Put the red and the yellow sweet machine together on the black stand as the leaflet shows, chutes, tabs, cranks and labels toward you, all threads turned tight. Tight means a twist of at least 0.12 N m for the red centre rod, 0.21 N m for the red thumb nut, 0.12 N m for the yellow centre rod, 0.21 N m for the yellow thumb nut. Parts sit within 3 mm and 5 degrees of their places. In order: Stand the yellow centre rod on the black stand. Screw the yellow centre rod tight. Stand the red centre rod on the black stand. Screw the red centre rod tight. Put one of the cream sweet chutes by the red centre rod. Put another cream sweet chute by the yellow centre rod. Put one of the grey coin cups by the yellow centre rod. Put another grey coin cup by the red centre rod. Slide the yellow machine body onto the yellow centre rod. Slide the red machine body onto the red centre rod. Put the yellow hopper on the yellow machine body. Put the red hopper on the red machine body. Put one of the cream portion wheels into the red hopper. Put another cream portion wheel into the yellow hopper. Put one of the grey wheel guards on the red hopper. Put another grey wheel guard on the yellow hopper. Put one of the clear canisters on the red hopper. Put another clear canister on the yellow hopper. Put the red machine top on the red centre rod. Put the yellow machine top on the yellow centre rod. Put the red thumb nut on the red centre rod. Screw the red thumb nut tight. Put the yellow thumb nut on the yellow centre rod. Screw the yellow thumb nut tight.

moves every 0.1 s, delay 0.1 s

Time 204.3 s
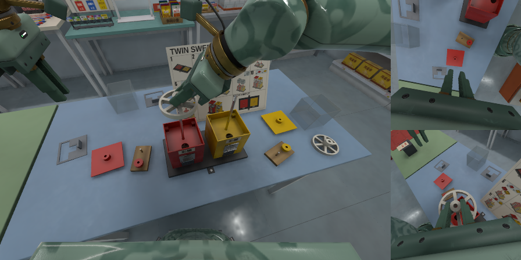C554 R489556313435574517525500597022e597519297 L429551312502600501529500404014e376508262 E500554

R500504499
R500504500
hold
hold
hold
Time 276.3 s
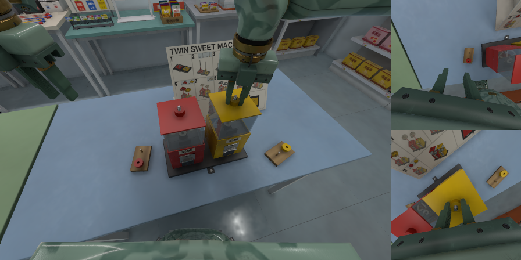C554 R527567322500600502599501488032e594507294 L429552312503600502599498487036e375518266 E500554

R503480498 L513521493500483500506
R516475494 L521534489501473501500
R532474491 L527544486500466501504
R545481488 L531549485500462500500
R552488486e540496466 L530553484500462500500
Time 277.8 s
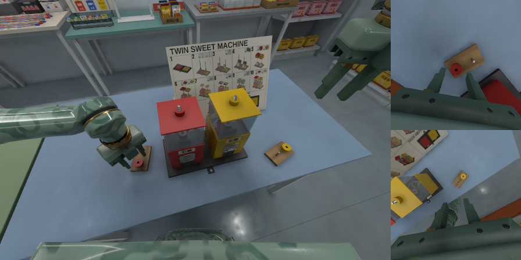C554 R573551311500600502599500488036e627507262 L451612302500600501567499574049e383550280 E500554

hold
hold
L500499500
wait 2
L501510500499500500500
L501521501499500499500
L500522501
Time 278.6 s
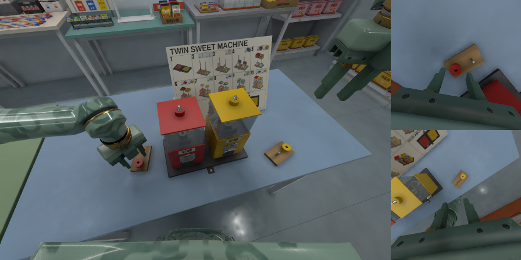C554 R573551311500600501599500488036e627507262 L451614302500600501567499574049e383550280 E500554

L500516500
L500508499
hold
hold
L500499500500500500460
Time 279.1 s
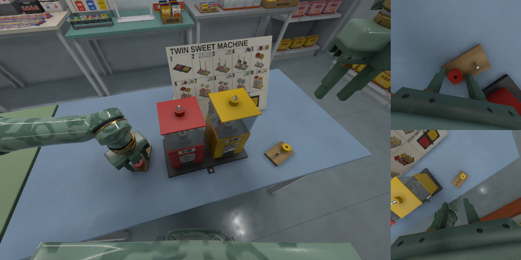C554 R573551311500600501599500488036e627507262 L451621302501600500567499574049e383554279 E500554

L500500500500500500460
L500500500500500500460
hold
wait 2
L500492500
L500483500
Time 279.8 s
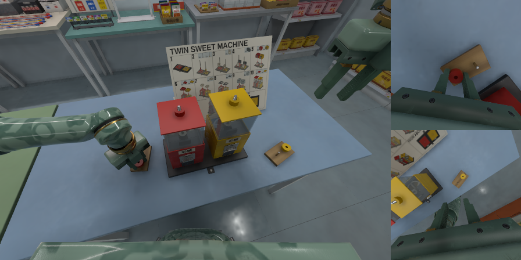C554 R573551311500600501599500488036e627507262 L451621302501600500567499574031e383554279 E500554

L500477499
L499473499
L499462500
L500451500500499501500
L503443501499495501500
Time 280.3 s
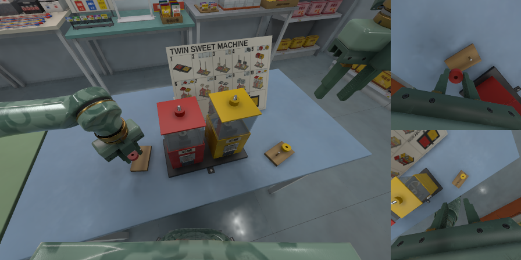C554 R573551311500600501599500488036e627507262 L451604302501600501567499574031e382548279 E500554

L508439502499490500500e508468511
L517439505500482500500
L525442508500473500500
L532445510499465500500
L538448511500459500500
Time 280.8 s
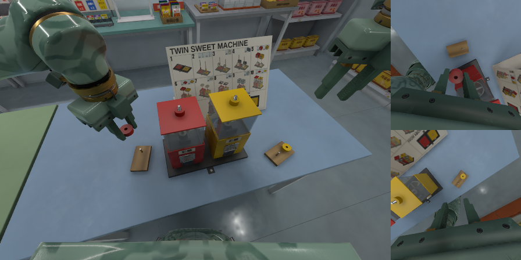C554 R573551311500600501599500488036e627507262 L460572305501600501538499592031e388532287 E500554

L543452512500458500500
L546459513500461500500
L549479514501473500500
L549500514501486499500
L537513510501494499500
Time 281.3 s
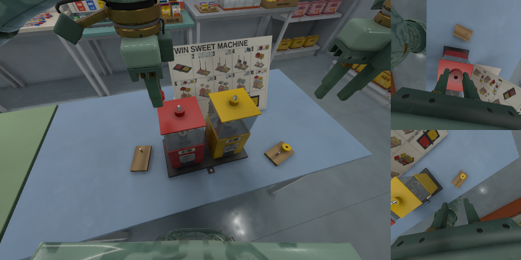C554 R573551311500600501599500488036e627507262 L484553312501600500477500597031e413520300 E500554

L521516505
L509511502
hold
hold
hold
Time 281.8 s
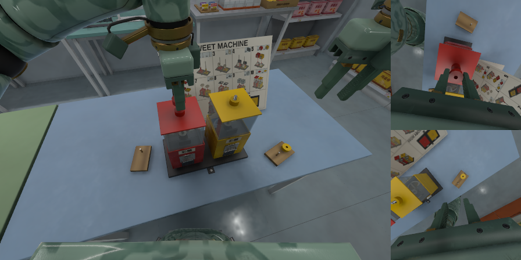C554 R573551311500600501599500488036e627507262 L492558314501600501473500596031e423524304 E500554

L499500499
L499501499500500499500
L500503499
L500504500
L500505500
L500505499
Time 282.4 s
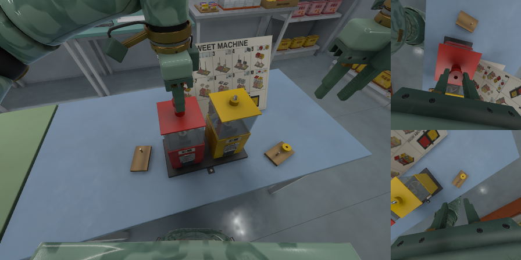C554 R573551311500600501599500488036e627507262 L492560314502600501474500596031e422525304 E500554

L500505499
L500506499
L500505500
hold
hold
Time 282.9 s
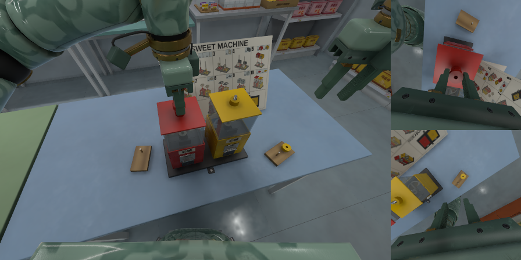C554 R573551311500600501599500488036e627507262 L492562314502600500473500596031e422527304 E500554

L500502499500517500500
L500502499500536500500
L500502500501548500500
L500502500501555500500
L500502500501558500500
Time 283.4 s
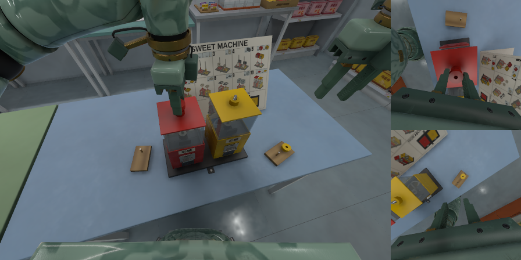C554 R573551311500600501599500488036e627507262 L492562314502600500528499596031e421522304 E500554

L500502500501559500500
L500502500501559500500
L500502500501559500500
L500502500501559500500e500493498
L500502500501559500500
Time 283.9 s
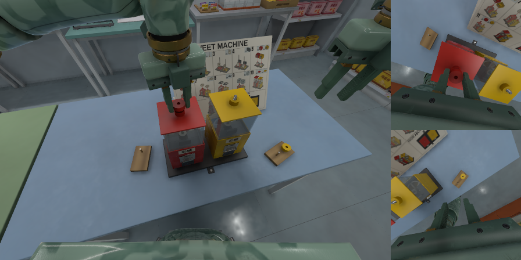C554 R573551311500600501599500488036e627507262 L492562314502600500596498529031e420517302 E500554

L500502500501559500500
L500502500500559499500
L500502500500559499500
L500502499500559500500
L500502499500559500500
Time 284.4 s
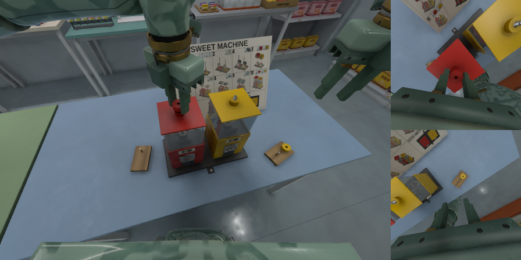C554 R573551311500600501599500488036e627507262 L492562314502600500569499428031e420512301 E500554

L500502500500559499500
L499502500500559500500
L500503499500559500500
L500503499500559500500
L499503500500559500500
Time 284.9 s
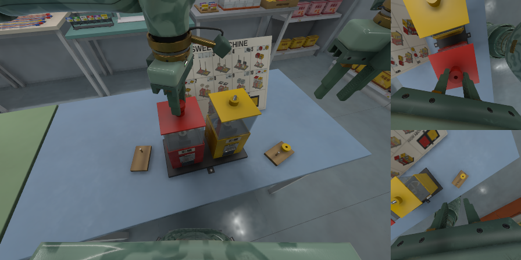C554 R573551311500600501599500488036e627507262 L492562314502600501457501410031e420507299 E500554

L499503500500559500500e500500500
L500503500500559500500
L500503500500559500500
L499503499500557500500
L499503499500546500500
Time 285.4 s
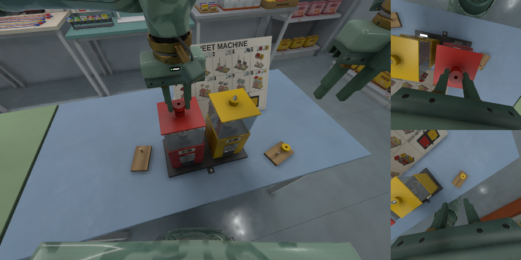C554 R573552311500600501599500488036e627507262 L492562315502600501401502487031e420506299 E500554

L500503500500534500500
L500503500500519500500
hold
hold
L500500500
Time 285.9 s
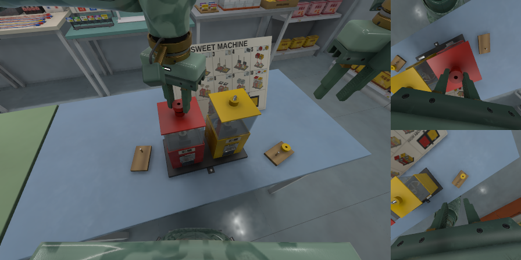C554 R573552311500600501599500488036e627507262 L492562314502600501408502539031e421505298 E500554

hold
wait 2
L500501500500484500510
L499502499500467500500
L499502499500455500500
L500501499500449499500
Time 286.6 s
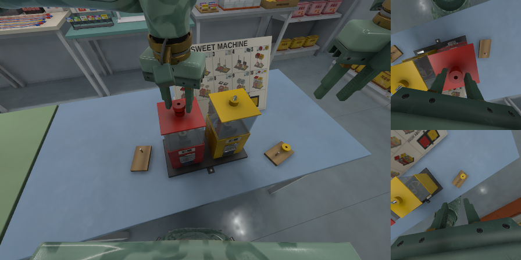C554 R573552311500600501599500488036e627507262 L492563314502600500401502516041e420506298 E500554

L500500500500446499500
L500499500500445500500
L500499499500445500500
L500500499500445500500
L500500500500446500500
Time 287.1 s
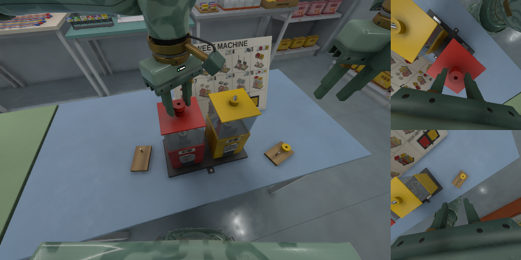C554 R573552311500600501599500488036e627507262 L492563314502600501434502424041e420508299 E500554

L500499500500446500500
L500500499500445500500
L500500499500445500500
L500499499500446500500
L500499500500446500500
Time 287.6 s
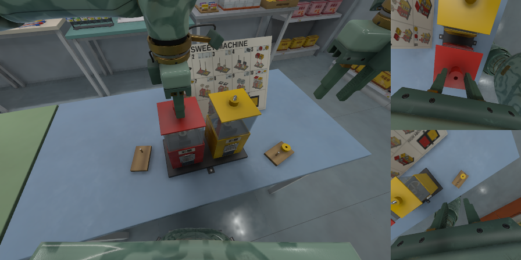C554 R573552311500600501599500488036e627507262 L492563314502600501541500409041e420512300 E500554

L500500500500445500500
L500500500500445500500
L500500499500446500500e500513504
L500499499500446500500
L500500499500445500500
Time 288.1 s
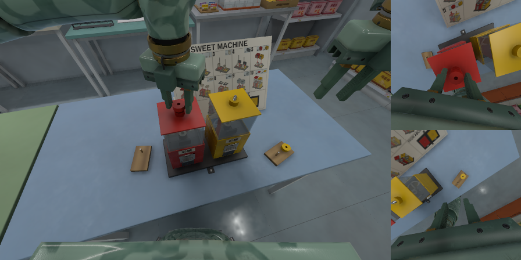C554 R573552311500600501599500488036e627507262 L492563314502600501599498489041e420517302 E500554

L501500499500445500500
L500500499500446500500
L500499500499446500500
L500500500499445500500
L500500499500445500500
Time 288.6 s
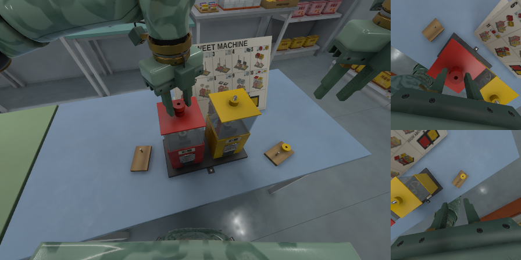C554 R573552311500600501599500488036e627507262 L492563314502600500568498573041e420521303 E500554

L500500499500445500500
L500499499500447500500
L500499500500457500500
L500500499500472500460
L500500499500501500500
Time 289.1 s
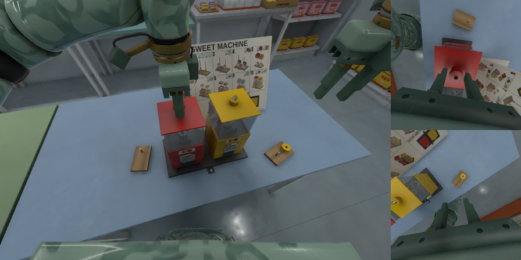C554 R573552311500600501599500488036e627507262 L492563314502600501478500597041e421526304 E500554

L500500499500528500500
L500500499500545500500
L500500500500553500500
L500500500500556500500
L500500500501557500500
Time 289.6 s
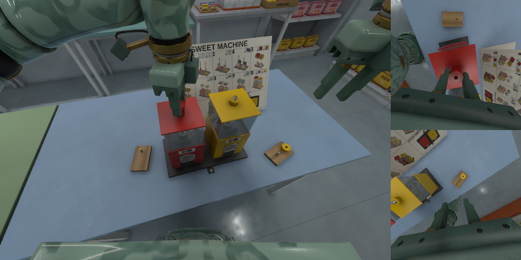C554 R573552311500600501599500488036e627507262 L492563314502600500528499596030e421523304 E500554

L500500500501557500500
L500500500501556500500
L500500500501556500500e498494498
L500500500501556500500
L500500500501557500500
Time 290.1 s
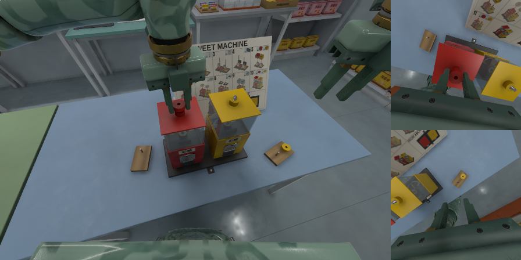C554 R573552311500600501599500488036e627507262 L492563314502600500598498522030e420517302 E500554

L500500500501557499500
L500500500500556499500
L500500500500556500500
L500500500500557500500
L500501500500557499500
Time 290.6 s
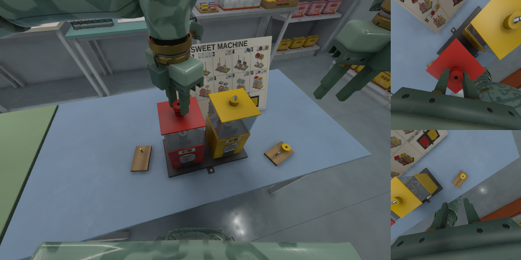C554 R573552311500600501599500488036e627507262 L492563314502600500566499425030e420512301 E500554

L500501500500556499500
L500501500500556500500
L500501499500557500500
L500501499500557500500
L500501499500556500500
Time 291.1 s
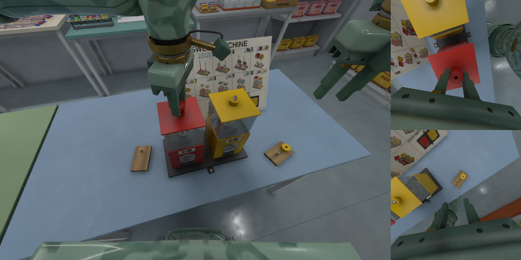C554 R573552311500600501599500488036e627507262 L492563314502600501465501406030e420508299 E500554

L500501499500556500500
L500501499500556500500
L500501499500557500500
L500501499500557500500
L500501499500554500500
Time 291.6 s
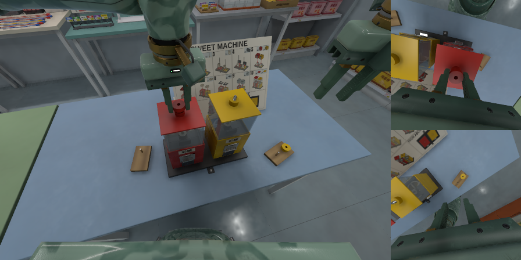C554 R573552311500600501599500488036e627507262 L492563314502600501401502486030e420505298 E500554

L500501499500544500500
L499501499500532500500
L499501499500518500500
hold
hold
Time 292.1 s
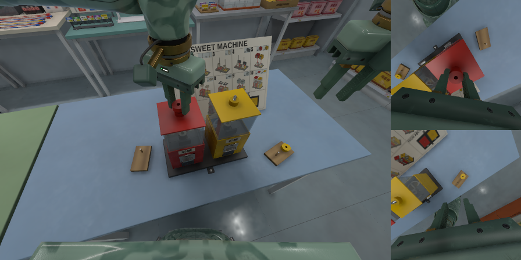C554 R573552311500600501599500488036e627507262 L492563314502600501416501555030e421504297 E500554

hold
L500500499500500500500
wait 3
L499500499500482500511
L499501499500465500500
L499500499500454499500
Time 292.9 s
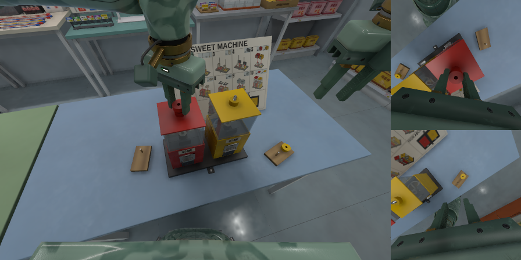C554 R573552311500600501599500488036e627507262 L492563314502600501411501546042e421504298 E500554

L500499500500447499500
L500500500500444500500
L500500499500444500500
L500499499500443500500
L500499500500443500500
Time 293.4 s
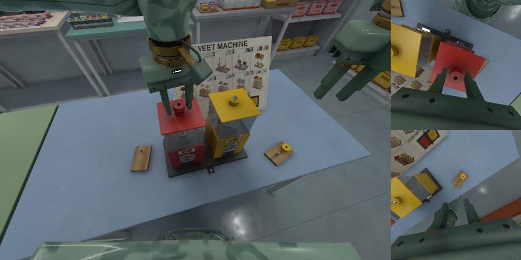C554 R573552311500600501599500488036e627507262 L492564314502600501412502452041e420506298 E500554

L500500500500444500500
L500500499500444500500
L500500499500444500500
L500499500500444499500
L500499500500443500500
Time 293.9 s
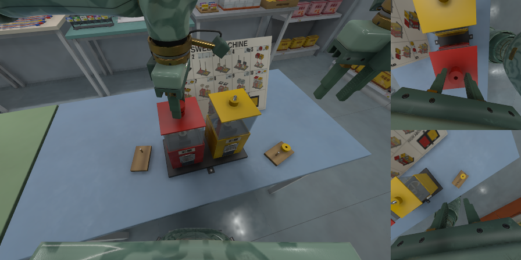C554 R573552311500600501599500488036e627507262 L492564314502600500511500401041e420509300 E500554

L500500499500443500500
L500500499500444500500
L500499499500444500500
L500500500500444500500
L500500500500444500500
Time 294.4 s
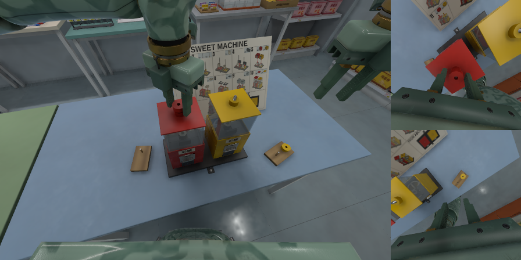C554 R573552311500600501599500488036e627507262 L492563314502600500588498452041e420512300 E500554

L500500499500443500500
L500499499500443500500
L500499499500444500500
L500500499499444500500
L500500500499444500500
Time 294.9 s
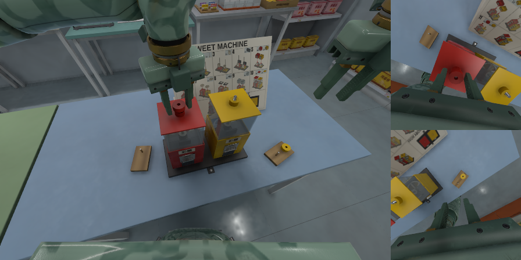C554 R573552311500600501599500488036e627507262 L492563314502600501584498554041e420516302 E500554

L500500500500443500500
L500499499500443500500
L501499499500446500500
L500500500500456500500
L500500499499471500460
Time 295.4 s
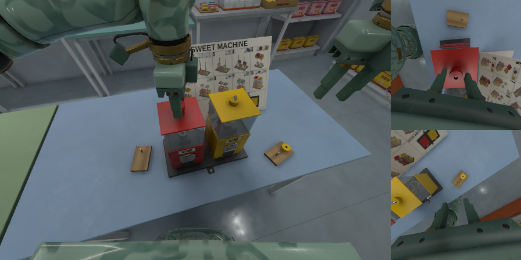C554 R573552311500600501599500488036e627507262 L492563314502600501494499600041e420521303 E500554

L500500499500500500500
L500499499500527500500
L500499499500545500500e499496499
L500500500500553500500
L500500500500556500500
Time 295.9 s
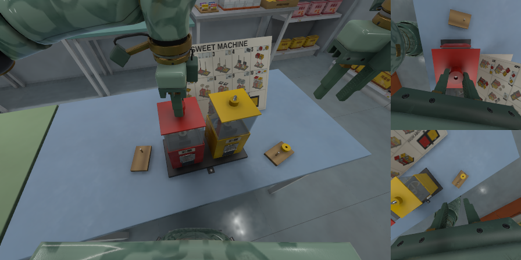C554 R573552311500600501599500488036e627507262 L492564314502600501507499600031e420521303 E500554

L500500499501557500500
L500500499501557500500
L500500500501556500500
L500500500501556500500
L500500500501556500500
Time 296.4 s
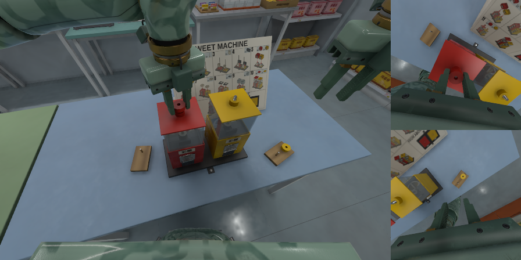C554 R573552311500600501599500488036e627507262 L492563314502600500591498542031e420516302 E500554

L500500500501557500500
L500500500500557499500
L500500500500556499500
L500500499500556500500
L500500499500557500500
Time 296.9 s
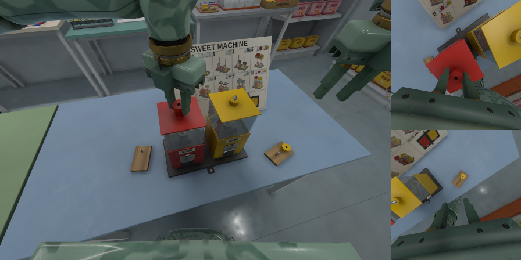C554 R573552311500600501599500488036e627507262 L492563314502600500580499440031e420511300 E500554

L500500500500557499500
L500500500500556499500
L500500499500556500500
L500500499500557500500
L499500500500557500500
